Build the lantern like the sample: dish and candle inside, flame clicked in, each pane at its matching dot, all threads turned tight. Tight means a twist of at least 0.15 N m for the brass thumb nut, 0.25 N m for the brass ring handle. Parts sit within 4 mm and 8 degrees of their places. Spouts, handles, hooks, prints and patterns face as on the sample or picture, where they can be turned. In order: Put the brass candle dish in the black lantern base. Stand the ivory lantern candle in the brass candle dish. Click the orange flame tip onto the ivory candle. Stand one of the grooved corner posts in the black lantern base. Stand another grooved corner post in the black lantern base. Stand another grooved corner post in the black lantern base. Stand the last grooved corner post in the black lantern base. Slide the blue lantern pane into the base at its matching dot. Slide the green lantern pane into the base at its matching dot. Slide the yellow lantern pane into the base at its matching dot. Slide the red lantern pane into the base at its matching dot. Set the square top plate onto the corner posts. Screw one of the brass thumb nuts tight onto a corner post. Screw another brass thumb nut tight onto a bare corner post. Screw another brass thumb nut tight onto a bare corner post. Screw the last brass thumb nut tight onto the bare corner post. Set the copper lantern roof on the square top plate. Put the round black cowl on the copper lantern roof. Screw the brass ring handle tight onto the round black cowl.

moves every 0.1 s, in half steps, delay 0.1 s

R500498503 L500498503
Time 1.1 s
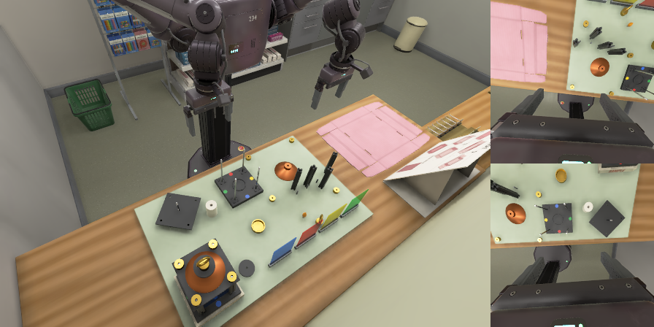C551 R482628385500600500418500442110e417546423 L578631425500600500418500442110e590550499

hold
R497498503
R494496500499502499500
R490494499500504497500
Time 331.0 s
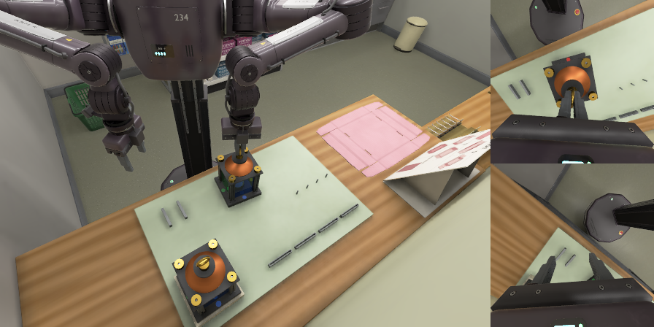C551 R429645365500600500523500597065e361551380 L504649379500600500600500501005e566556412

L499498501500602500500
L499498501500602500500e496488499
L499498501500602500500
L499498501500602500500
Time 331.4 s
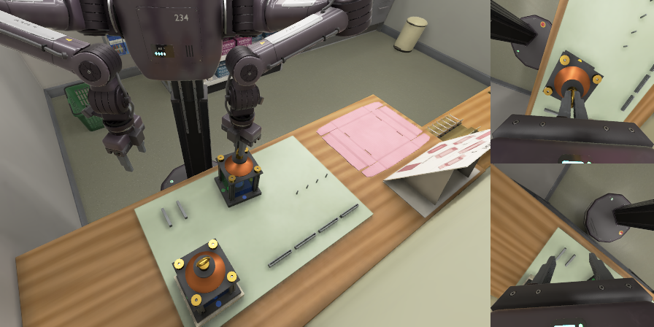C551 R429645365500600500523500597065e361551380 L504649379500600500572500430005e565553412

L499498501500600500500e496488499
L497498503500602500500
L497498503500602500500
L497498503500602500500e496490499
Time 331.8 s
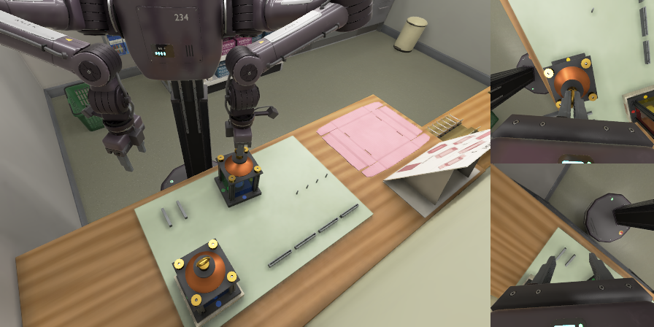C551 R429645365500600500523500597065e361551380 L504649379500600500502500400005e564551412

L499498504501602501500
L499498504501594501540e493486499
L499498504501558501540
L499498504501520501540
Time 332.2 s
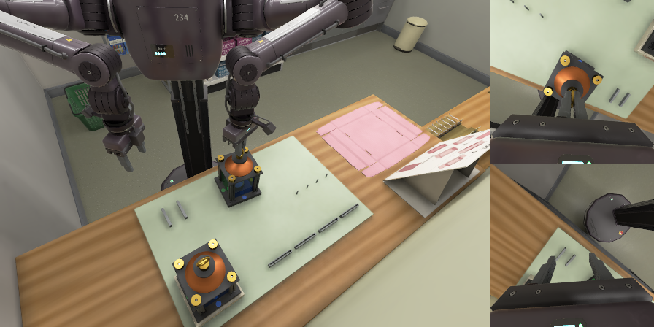C551 R429645364500600500523500597065e361551380 L504649379500600500432500427005e563548412

L500498503500502500539
hold
hold
L499498501500492500500
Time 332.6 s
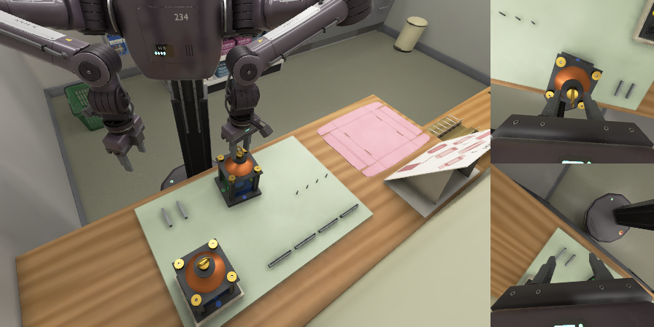C551 R429645365500600500523500597065e361551380 L504649379500600500426500433047e563548412

L499498501500456500500
L499500501500418500500
L499500501500402500500e503510497
L500498503500398500500
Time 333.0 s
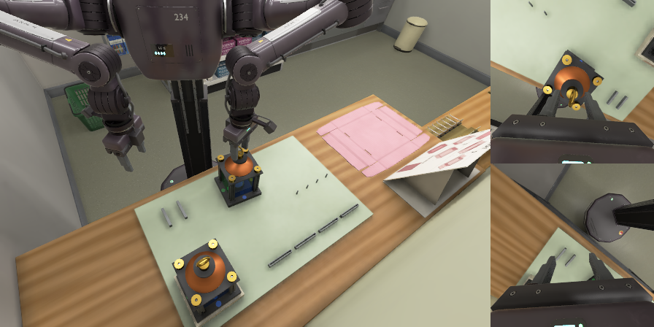C551 R429645365500600500523500597065e361551380 L504649379500600500452500412047e563549412

L500498503500398500500
L497498503500400500500e503510497
L499500501500398500500
L499498501500398500500
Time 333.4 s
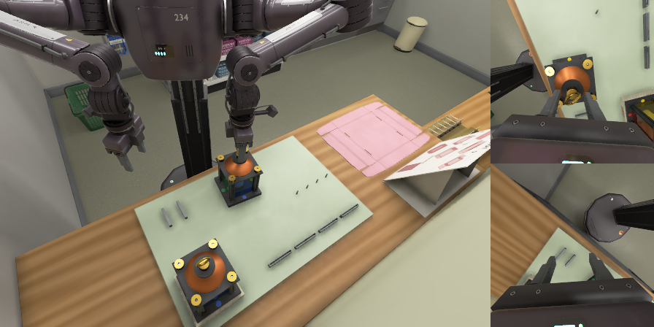C551 R429645365500600500523500597065e361551380 L504649379500600500528500404047e564552412

L500498503500398500500e500506497
L500500503500398500500
L500500503499398499500
L500498503499400499500
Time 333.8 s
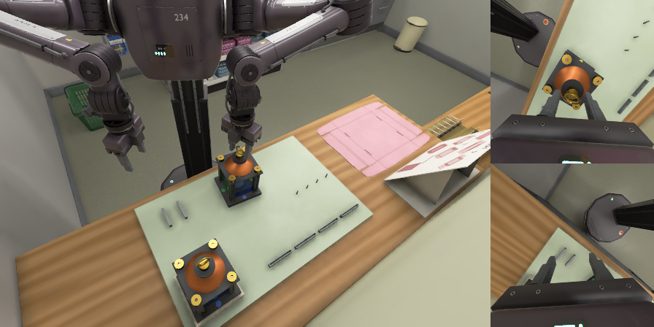C551 R429645365500600500523500597065e361551380 L504649379499600500588500452047e565554412

L499498501500400500500e499506496
L499500501500398500500
L499498501500398500500
L500498503500406500460e500506497
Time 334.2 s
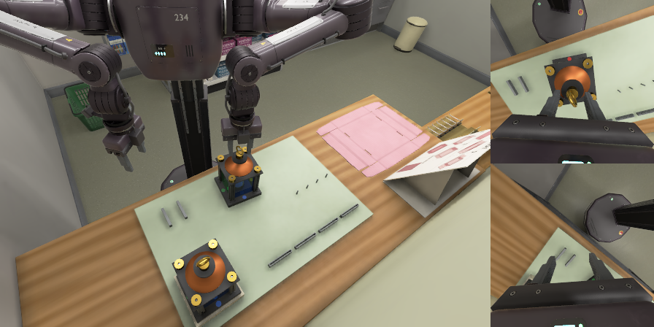C551 R429645365500600500523500597065e361551380 L505649379500600499596500528047e566556411

L500500503500442500460
L500498503500480500460
hold
L499498501
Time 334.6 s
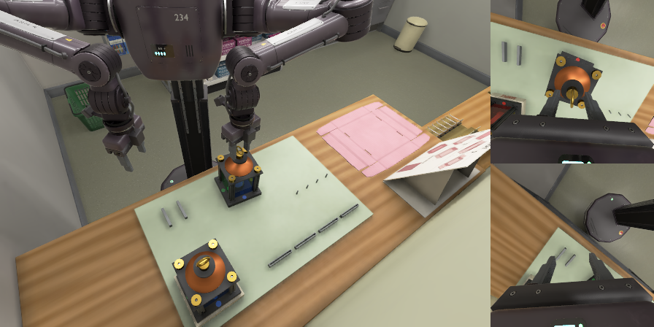C551 R429645365500600500523500597065e361551380 L505649379500600500574500567047e566557412

L499500501500500500463
hold
hold
L499498504500508500500
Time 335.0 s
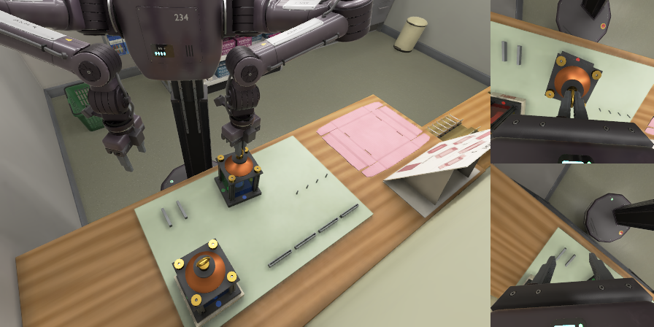C551 R429645365500600500523500597065e361551380 L505649379500600500574500568005e566557411

L497498503500544500500
L497498503500582500500
L497498503500600500500e496488499
L499498504500602500500
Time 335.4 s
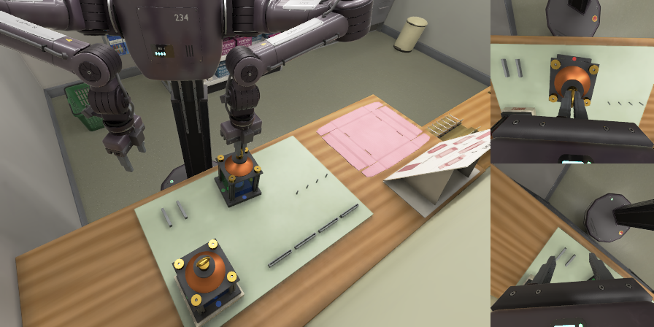C551 R429645364500600500523500597065e361551380 L505649379500600500592500540005e566557411

L499498504500602500500
L499498504500602500500e496490499
L499498504500602500500
L500498503500602500500
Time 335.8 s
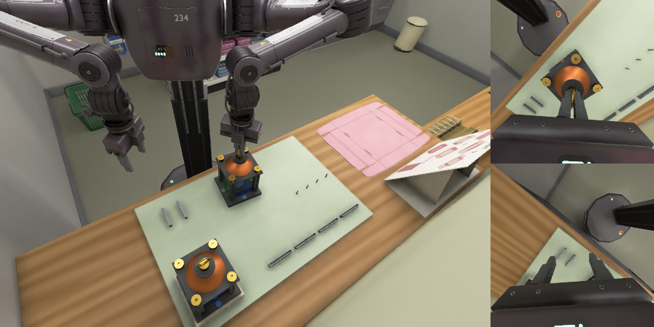C551 R429645364500600500523500597065e360551380 L504649379500600500593500463005e565554412

L500498503500602500500e496488499
L500498503500602500500
L500498503500602500500
L500498503500600500500e497488500
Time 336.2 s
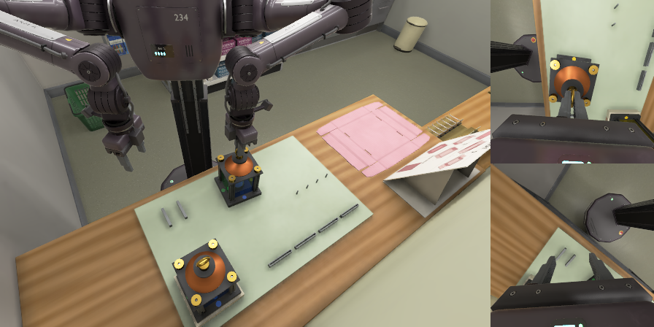C551 R429645365500600500523500597065e360551380 L504649379500600500539500408005e564552412

L500498503500600500500
L500498503500602500500
L500498503501602501500e493486499
L500498503501596501540
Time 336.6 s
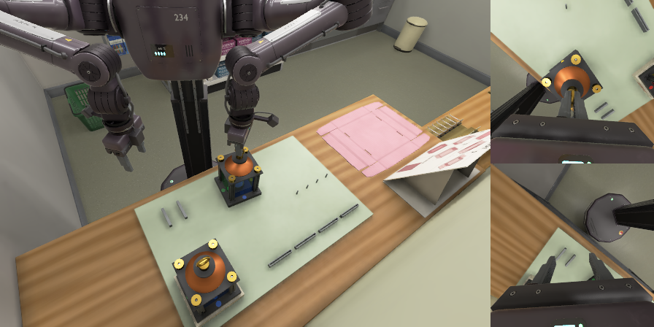C551 R429645365500600500523500597065e361551380 L504649379500600500463500407005e564550412

L500498503500558500540
L500498503501518501540
L500498503501502501538
L499498501500500500500
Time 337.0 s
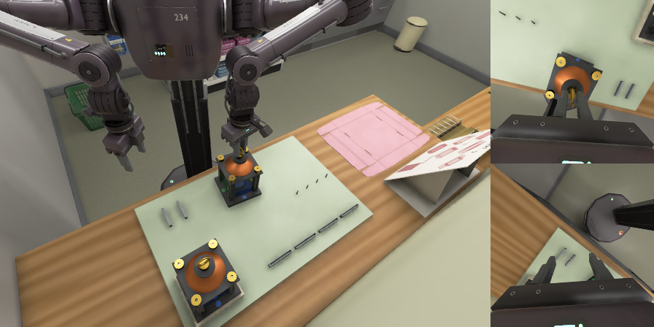C551 R429645364500600500523500597065e361551380 L504649379500600500426500433023e563548412

hold
L499498501500492500500
L500500503500456500500
L500500503500418500500
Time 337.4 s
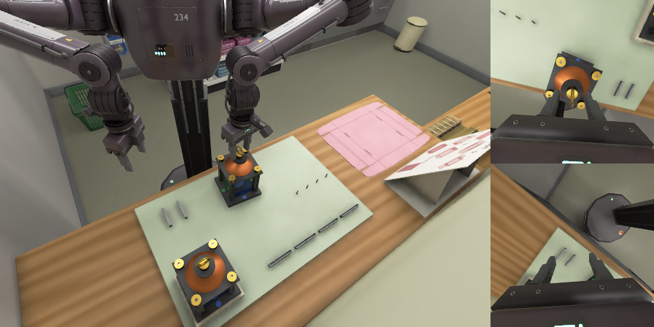C551 R429645365500600500523500597065e361551380 L504649379500600500428500431047e563548412

L499498501500402500500e503508497
L499498501500398500500
L499498501500398500500
L499498501500398500500e500510497
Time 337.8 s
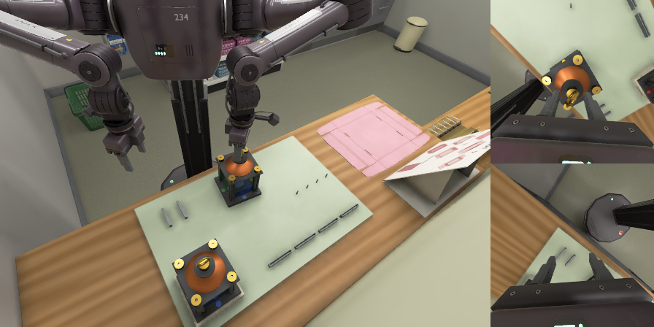C551 R429645365500600500523500597065e361551380 L504649379499600500489500401047e564550412

L500500503500398500500
L500498503500400500500
L500498503500400500500e499508496
L499500501500398497500
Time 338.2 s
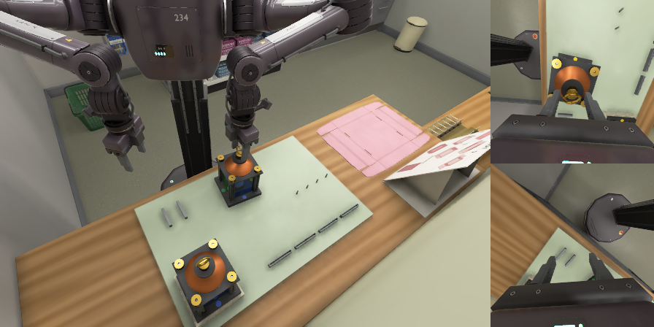C551 R429645365500600500523500597065e361551380 L504649379499600500562500422047e565553412

L499500501500398500500
L499498501500398500500
L500498503500398500500e500506497
L500500503500398500500
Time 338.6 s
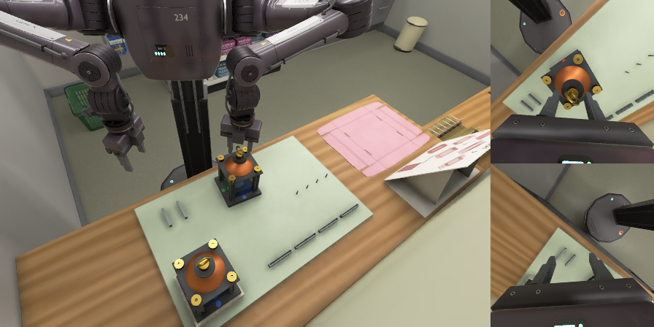C551 R429645364500600500523500597065e361551380 L504649379500600500599500489047e566556412

L500498503500398500500
L500498503500406500460e494494497
L500500503501442499460
L497498503500482500460
